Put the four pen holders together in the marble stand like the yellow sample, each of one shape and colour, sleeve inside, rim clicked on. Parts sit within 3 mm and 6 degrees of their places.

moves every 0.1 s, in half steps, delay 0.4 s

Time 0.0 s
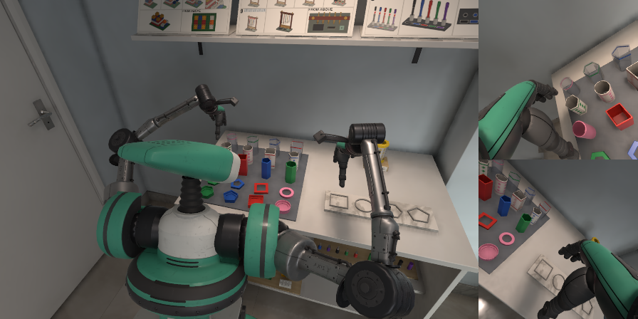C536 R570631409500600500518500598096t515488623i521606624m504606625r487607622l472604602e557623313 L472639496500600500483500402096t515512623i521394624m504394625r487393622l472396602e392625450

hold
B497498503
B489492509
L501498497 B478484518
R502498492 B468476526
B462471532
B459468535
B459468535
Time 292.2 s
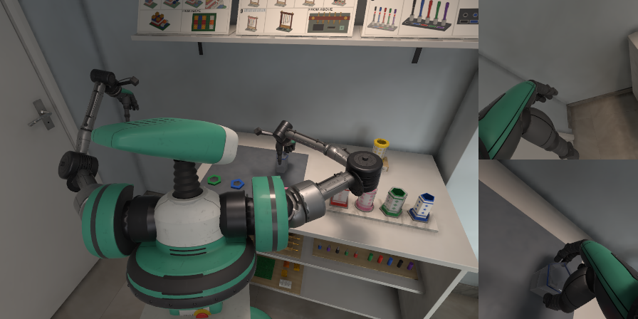C536 R538676493499600500533500594058t515511624i524584626m506584625r490540566l478539560e582625401 L377623512500600500501500400096t515512623i521394624m504394625r487393622l472396602e358629425

Rt500504500i500495500m500495500
Rt500504500i500496500m500496500
Rm500498500
Rt501516497i499491498m500492498r500500498l501500498
Rt502527494i498486497m500487496r500500497l501500497
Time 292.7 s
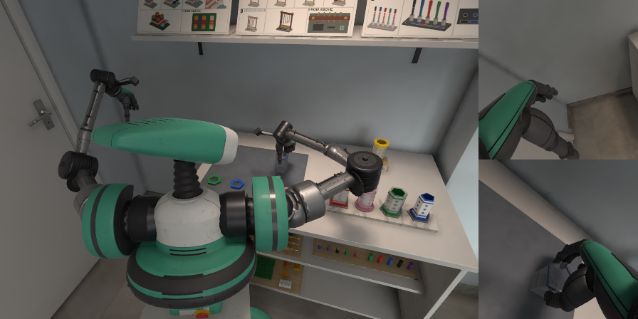C536 R538676493499600500533500594047t515515624i524576626m506577625r490540566l478539560e582625401 L377623512500600500501500400096t515512623i521394624m504394625r487393622l472396602e358629425

Rt502531492i498484496m500485495
Rt502531492i498483496m500484495r500500497l501500497
R502498499t502529492r500500497
R502492499t502527493i498485497m500486496l501500498
R500486500t502523495i499488498m500488497r500500497l500500498
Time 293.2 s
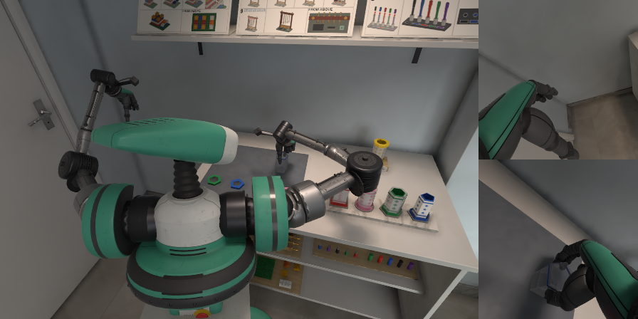C536 R538676493499600500533500594042t515518624i524573625m506575625r490540564l479539558e582625401 L377623512500600500501500400096t515512623i521394624m504394625r487393622l472396602e358629425

R500482500t501515497i499492498m500492498l500500498
R500484500t501511499i499494499m500494499r500501497l500500498
R500488500t501508499i499495499m500495499r500501497l500501498
Rt501508499m500496499
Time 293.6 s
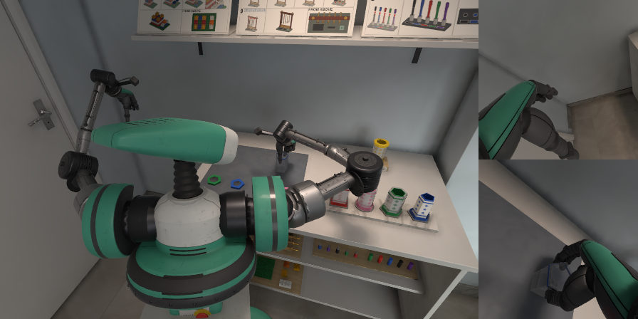C536 R539675492499600500533500594041t515518624i524573625m506575625r490540561l479539555e582625401 L377623512500600500501500400096t515512623i521394624m504394625r487393622l472396602e358629425

Rt501511498m500495499r499501499
Rt501515498i499493499m500493499l500501499
R502498499t502522496i498490498m500490497r500502499
R509498496t502523495i498488498m500489497l500501499
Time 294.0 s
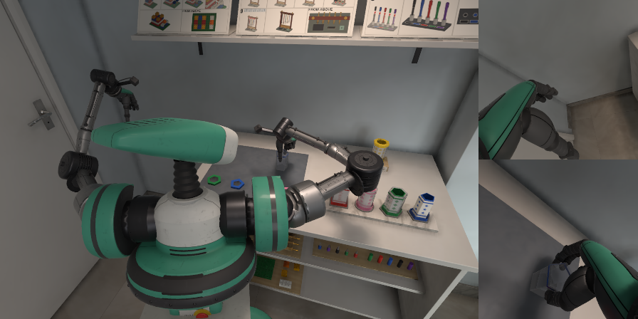C536 R539672493499600500533500594043t515516624i524573625m506575625r490541558l479540553e582625401 L377623511500600500501500400096t515512623i521394624m504394625r487393622l472396602e358629425

R518498491
R530500487t502521496
R542500483t501519497i499489498
R554498479t501517497i499490498m500491498
